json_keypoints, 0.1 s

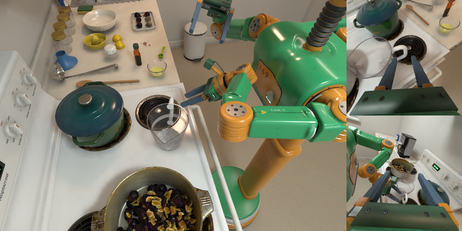R 272 -150 373, 45 84 -31, 89 -40 22, 80. L 331 -116 140, 67 -32 -67, -50 -86 -9, 40. Camera 469 374 716, -11 -59 -80, -98 19 -1
{"right": {"points": [217.7, -250.7, 409.7, 227.6, -130.2, 361.7, 316.5, -170.1, 384.1]}, "left": {"points": [251.3, -77.9, 220.7, 316.3, -142.0, 137.2, 346.3, -89.9, 142.3]}}

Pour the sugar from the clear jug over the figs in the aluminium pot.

{"right": {"points": [217.7, -250.5, 409.7, 227.6, -130.1, 361.7, 316.5, -170.0, 384.2]}, "left": {"points": [253.3, -79.0, 216.6, 318.7, -143.8, 133.8, 348.8, -91.8, 138.9]}}
